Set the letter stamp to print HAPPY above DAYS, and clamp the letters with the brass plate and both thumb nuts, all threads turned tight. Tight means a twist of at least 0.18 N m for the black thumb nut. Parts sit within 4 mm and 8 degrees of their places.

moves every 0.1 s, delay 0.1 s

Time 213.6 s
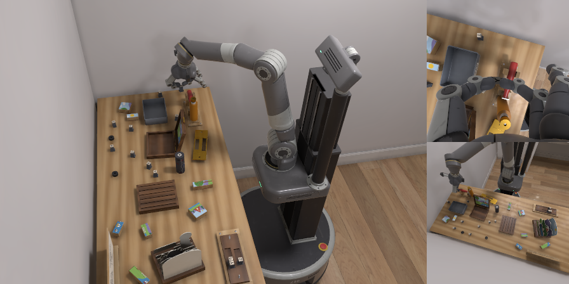C545 R468822663484593533590501543008t500482658i530605671m500513660r470605671e560740588

R487494459504470501500
R488495459504470500500
R489495458504470500500
R491496458505470499500
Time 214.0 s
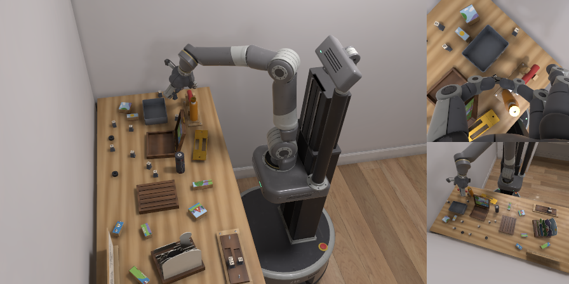C545 R462819645468591527561497579008t500482658i530605671m500513660r470605671e572738586

R492496458505470498500
R492497458505470497500
R493497458506470497500
R495497458506470497500
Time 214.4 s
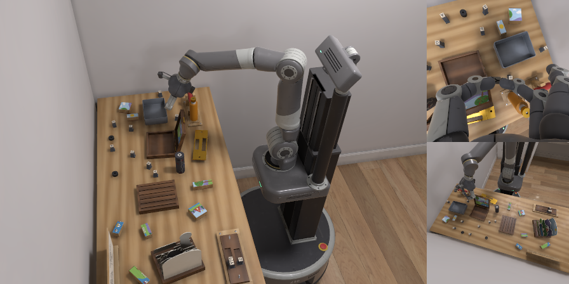C545 R457817626460590518518488598008t500482658i530605671m500513660r470605671e578738586

R496497458506470497500
R497497459507471497500
R498497458507471497500
R499497458507470497500
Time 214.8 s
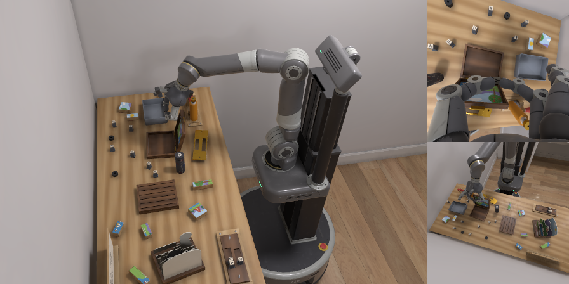C545 R455816607458590509472478593008t500482658i530605671m500513660r470605671e580738586

R500497459508470497500
R502498459508471498500
R503498459508471498500
R504498460508471498500
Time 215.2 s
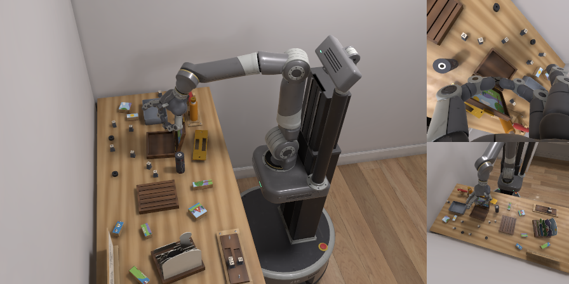C545 R455815588459591502433469568008t500482658i530605671m500513660r470605671e581738586

R504498459508471498500
R506498460508471499500
R507498460508470500500
R508498461508470500500
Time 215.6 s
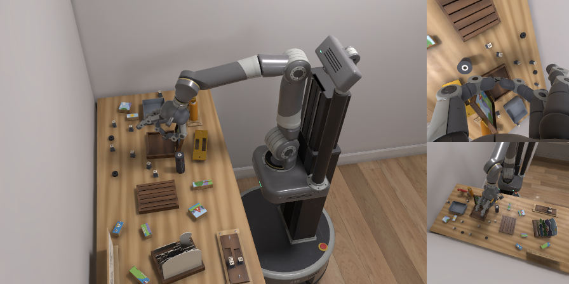C545 R457814570462592496411464527008t500482658i530605671m500513660r470605671e581738585

R509498461507471500500
R510498461507471501500
R511497461507470502500
R512497462507470502500
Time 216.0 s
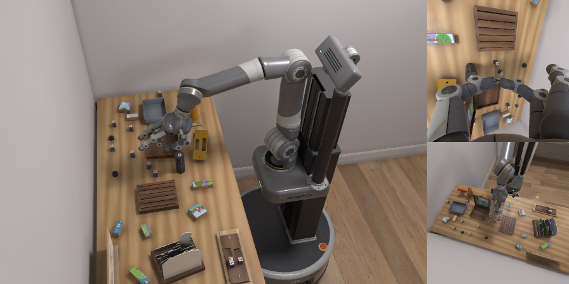C545 R461813552464593491409463480008t500482658i530605671m500513660r470605671e580738585

R513498463507471502500
R514499462507471502500
R515499463507470503500
R516498464507470503500
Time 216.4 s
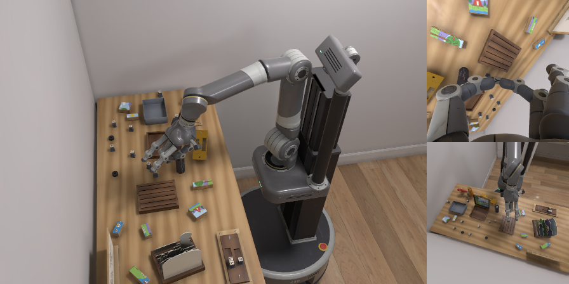C545 R467812535467593486430465438008t500482658i530605671m500513660r470605671e580738584

R517498464508471503500
R517499464508471503500
R518499464508471503500
R519499465508471503500
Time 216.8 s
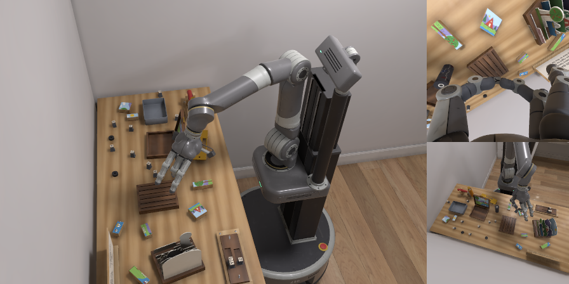C545 R475812519469594483467473410008t500482658i530605671m500513660r470605671e579738583

R520499466508471503500
R521499466509471502500
R522499467509471502500
R523500467509471502500
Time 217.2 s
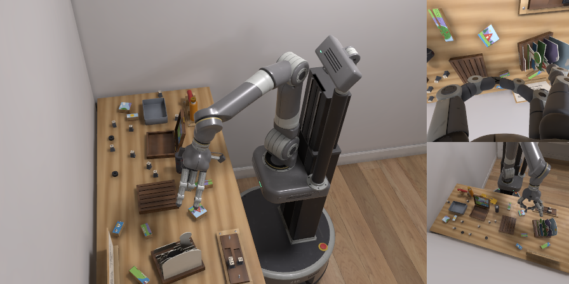C545 R484811503473595482512485402008t500482658i530605671m500513660r470605671e576738579

R524501469510472501500
R524501468510472501500
R524501469510472501500
R525501470511472500500t500502499m500495497
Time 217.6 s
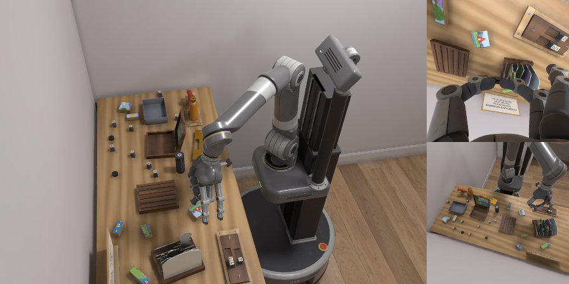C545 R494812489478597486554500416008t500482658i530605671m500513660r470605671e572738574

R524502473511474500500
R515502483507484500500
R505500495
hold
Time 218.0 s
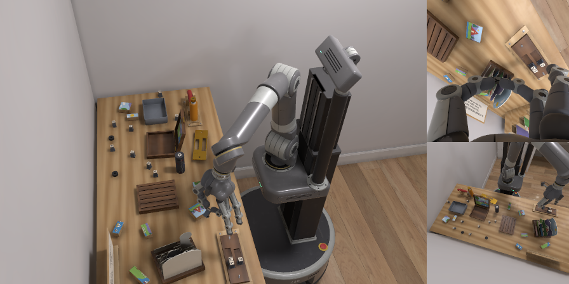C545 R504812478481598494580512441008t500482658i530605671m500513660r470605671e568740566

hold
R512502488506488499500
R524504477512476498500
R528507471514473497500
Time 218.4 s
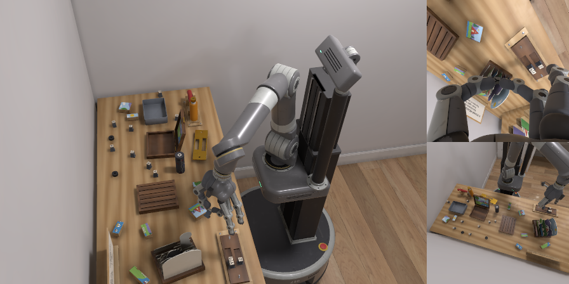C545 R506812476482598496584513448008t500482658i530605671m500513660r470605671e567740564

R528507474515474496500
R528509475516474495500e489516458
R528513475518476494500
R527520477519480494500
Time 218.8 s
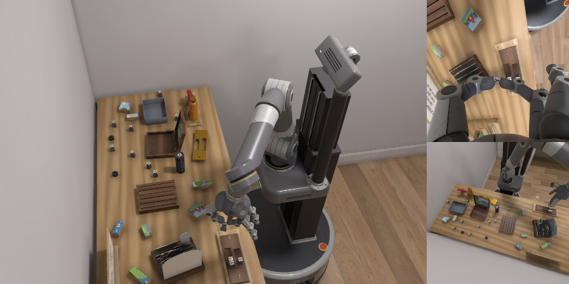C545 R518816465487598512598514490008t500482658i530605671m500513660r470605671e561745549

R524527479518484494500
R518534485513491496500
R512536492507496498500
R505528498503499499500
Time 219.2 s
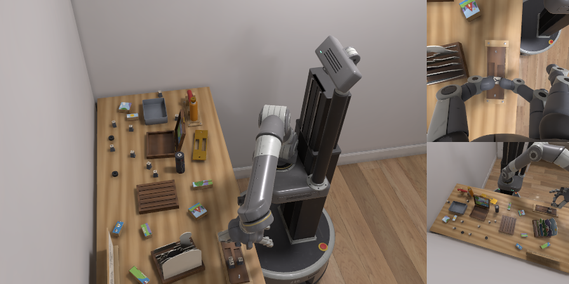C545 R529827456489593534598505517008t500482658i530605671m500513660r470605671e558757529

R502519499
R500511500
R500505501
R500503500
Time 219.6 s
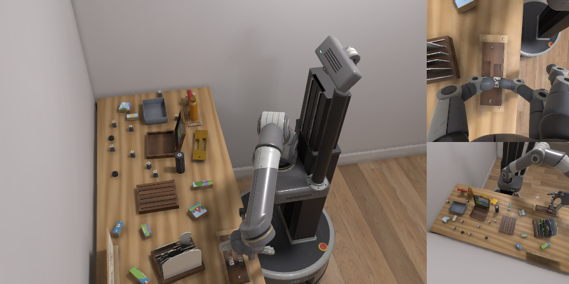C545 R530836455490592537598504518008t500482658i530605671m500513660r470605671e557759526

R500503500
R500503500
R500503500
R500503500
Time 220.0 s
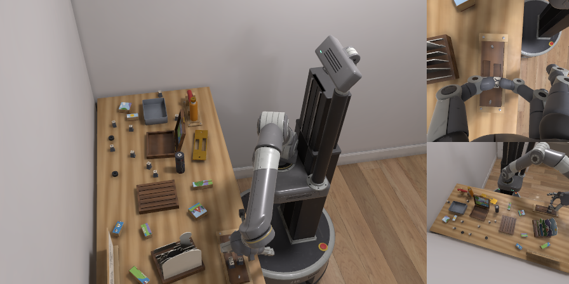C545 R530838455490593536598504518008t500482658i530605671m500513660r470605671e557759526

R500503500
hold
hold
hold
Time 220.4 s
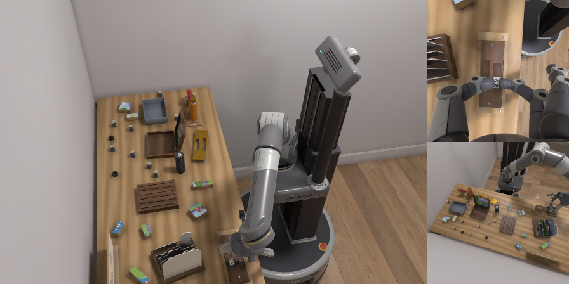C545 R530839455490593536598504518008t500482658i530605671m500513660r470605671e557759525

hold
R500507500508498502500
R501514499515497504500
R502516497511498503500
R501512500
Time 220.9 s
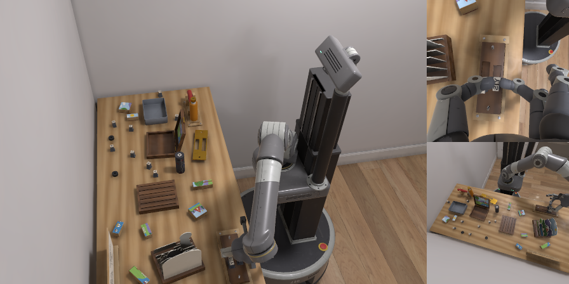C545 R531843455486587548598504521008t500482658i530605671m500513660r470605671e557764519

R500507502
R500506500
R501504500
R501503500500500500500
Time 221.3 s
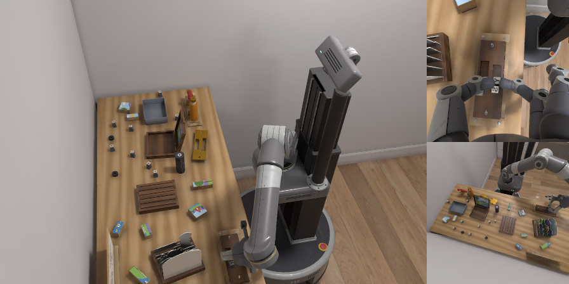C545 R530846455485586549598505521008t500482658i530605671m500513660r470605671e557767517

R501502499
R502502498
hold
R501502499
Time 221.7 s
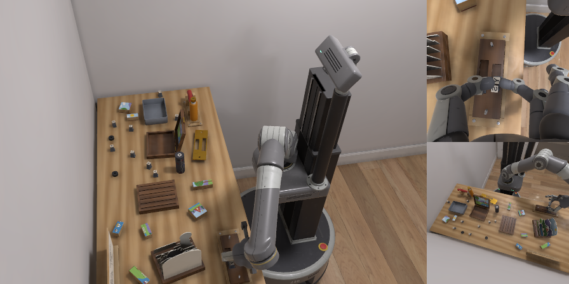C545 R531847455485586549598505521008t500482658i530605671m500513659r470605671e557767516

R500503500501500498500
R500503500501500496500m500497499
R499504500501500493500
R498503500502500492500
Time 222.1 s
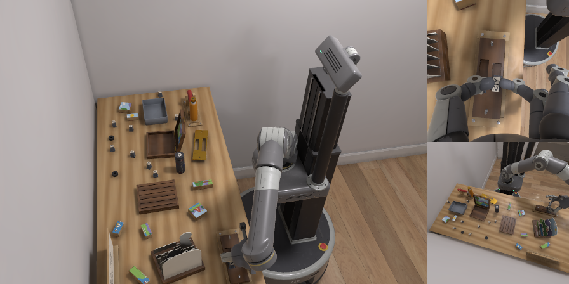C545 R531847454488586549598501521008t500481658i530605671m500513659r470605671e557768515

R498503500501500494500
hold
hold
hold
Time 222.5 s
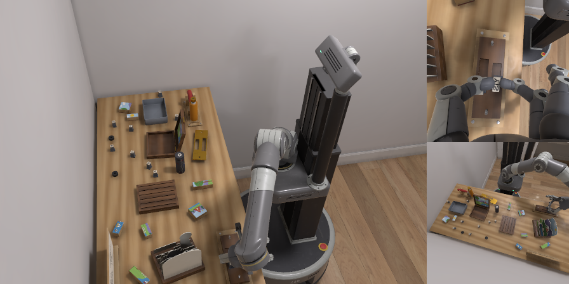C545 R530847454494586550598494521008t500482658i530605671m500513660r470605671e554770515

R501501501501500500500
R501498501
R500497501
R499496501
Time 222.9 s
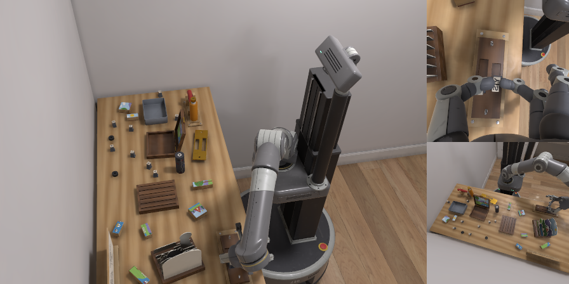C545 R530847454494586551598494521008t500482658i530605671m500513660r470605671e554770514

R498497501
R497498501
hold
hold
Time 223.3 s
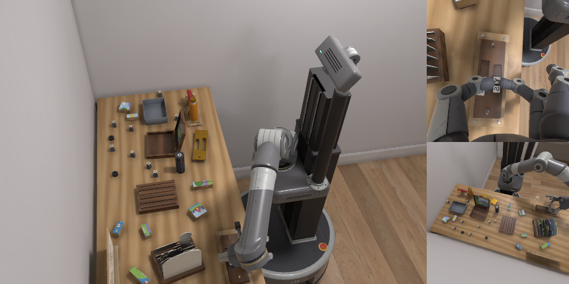C545 R529846455494586551598494521008t500482658i530605671m500513660r470605671e554770515

hold
R501500500498500503500
R502500500496500507500
R504499501494500510500
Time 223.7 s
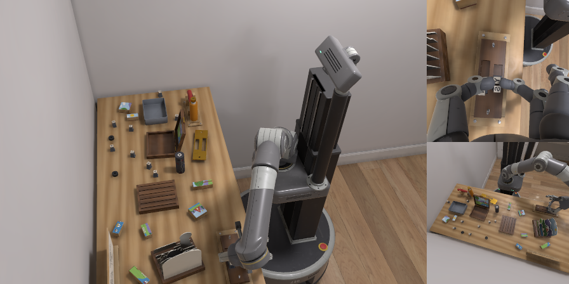C545 R529846455491587549598498521008t500482658i530605671m500513660r470605671e555769515

R503499501493501510500
R502499501493501510500
R502499501494500510500
R503500500495500508500t500503499m500496498
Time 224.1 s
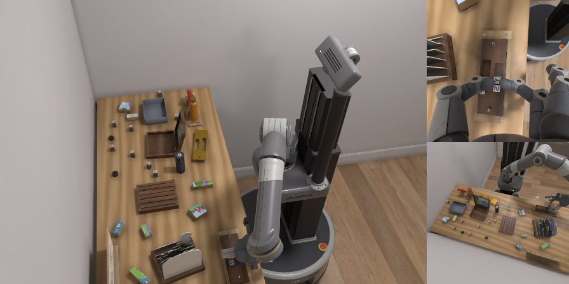C545 R530846455478589541597515519008t500482658i530605671m500513660r470605671e559762521

R501500500496500505500
R500500500
hold
hold
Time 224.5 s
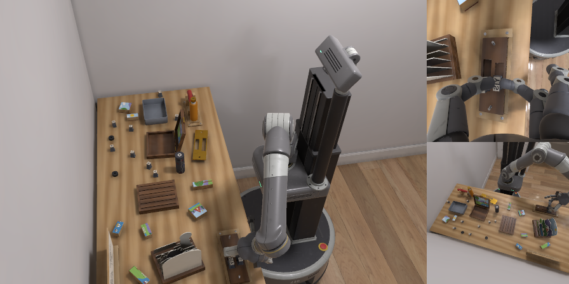C545 R531846455472589537596522519008t500482658i530605671m500513660r470605671e561759524

hold
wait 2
R500501501499499502500
R500502501499498503500
hold
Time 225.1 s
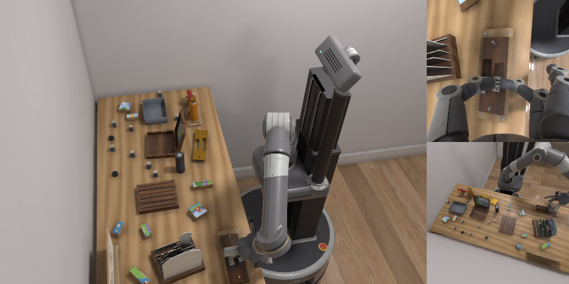C545 R531846455470589536595524519008t500482658i530605671m500513660r470605671e561759524

R500502500
R501502499
R502501499
R501501499
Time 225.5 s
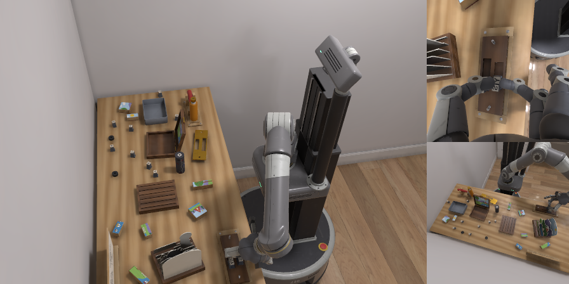C545 R531847454469588535595525520008t500482658i530605671m500513660r470605671e562759524

hold
R500502500500499498500
R499502500501499496500
R497501500501500494500
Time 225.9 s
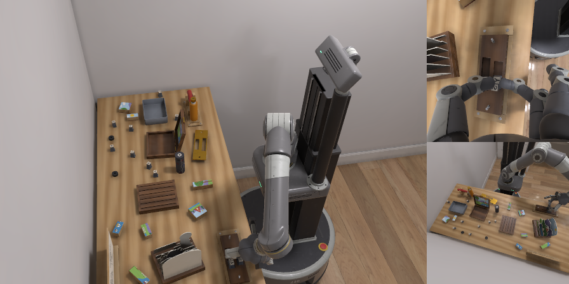C545 R531848454471589535595523521008t500482658i530605671m500513660r470605671e561759524

R497501499501501492500
hold
hold
hold
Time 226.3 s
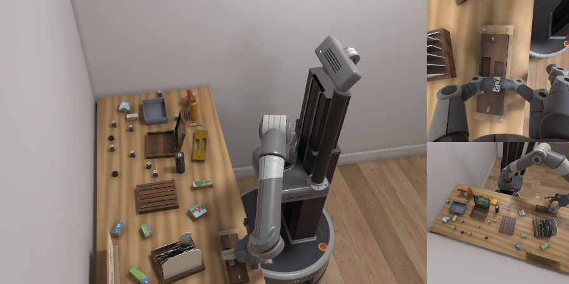C545 R530848454478590537597515521008t500482658i530605671m500513660r470605671e559761523

R500500500
Rt500502499m500497498
Rt500501500m500499500
Rt500499500m500501500
